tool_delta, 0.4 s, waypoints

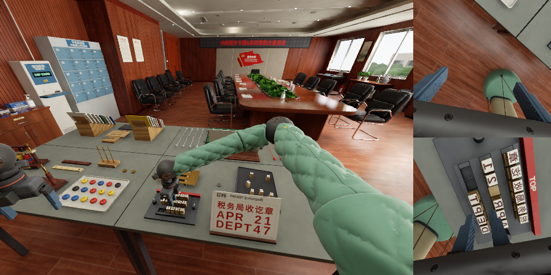R -168 633 480, 0 100 0, 21 0 98, 24. L -559 438 297, 0 100 0, 96 -1 28, 110. Camera 731, 0 48 88, 100 -1 0

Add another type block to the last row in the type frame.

R370568498500500548500 L500500500500500500500
